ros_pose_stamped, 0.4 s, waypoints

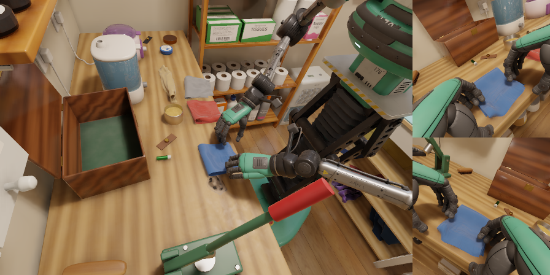R 380 -46 31, 9 33 -94, 98 11 13, 45, tips 15 17 124, 21 77 125, 4 77 125, -13 77 122, -27 80 109. L 389 67 34, 2 -34 -94, -94 31 -14, 45, tips 15 -17 124, 21 -77 125, 4 -77 125, -12 -78 122, -28 -79 109. Base. Camera 650 362 614, -24 -58 -78, -96 27 10
right_pose: {position: {x: 0.3803, y: -0.0455, z: 0.0312}, orientation: {x: -0.647, y: -0.743, z: -0.154, w: 0.075}}
right_gripper: {position: 0.0450}
right_thumb: {thumb_x: 0.0149, thumb_y: 0.0170, thumb_z: 0.1244}
right_index: {index_x: 0.0212, index_y: 0.0768, index_z: 0.1255}
right_middle: {middle_x: 0.0036, middle_y: 0.0771, middle_z: 0.1254}
right_ring: {ring_x: -0.0127, ring_y: 0.0773, ring_z: 0.1217}
right_little: {little_x: -0.0274, little_y: 0.0799, little_z: 0.1090}
left_pose: {position: {x: 0.3892, y: 0.0671, z: 0.0335}, orientation: {x: 0.567, y: -0.805, z: 0.149, w: 0.090}}
left_gripper: {position: 0.0452}
left_thumb: {thumb_x: 0.0148, thumb_y: -0.0167, thumb_z: 0.1240}
left_index: {index_x: 0.0212, index_y: -0.0769, index_z: 0.1254}
left_middle: {middle_x: 0.0043, middle_y: -0.0769, middle_z: 0.1250}
left_ring: {ring_x: -0.0124, ring_y: -0.0776, ring_z: 0.1217}
left_little: {little_x: -0.0279, little_y: -0.0795, little_z: 0.1093}
base: {forward: 0.0000, left: 0.0000, turn_left: 0.000}

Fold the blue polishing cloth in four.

right_pose: {position: {x: 0.4028, y: -0.0766, z: 0.1005}, orientation: {x: -0.557, y: -0.827, z: -0.066, w: 0.036}}
right_gripper: {position: 0.0499}
right_thumb: {thumb_x: 0.0149, thumb_y: 0.0139, thumb_z: 0.1244}
right_index: {index_x: 0.0212, index_y: 0.0788, index_z: 0.1255}
right_middle: {middle_x: 0.0036, middle_y: 0.0791, middle_z: 0.1254}
right_ring: {ring_x: -0.0127, ring_y: 0.0803, ring_z: 0.1217}
right_little: {little_x: -0.0274, little_y: 0.0819, little_z: 0.1090}
left_pose: {position: {x: 0.4066, y: 0.0836, z: 0.1024}, orientation: {x: 0.529, y: -0.845, z: 0.067, w: 0.038}}
left_gripper: {position: 0.0491}
left_thumb: {thumb_x: 0.0148, thumb_y: -0.0148, thumb_z: 0.1240}
left_index: {index_x: 0.0212, index_y: -0.0789, index_z: 0.1254}
left_middle: {middle_x: 0.0043, middle_y: -0.0789, middle_z: 0.1250}
left_ring: {ring_x: -0.0125, ring_y: -0.0796, ring_z: 0.1217}
left_little: {little_x: -0.0279, little_y: -0.0815, little_z: 0.1093}
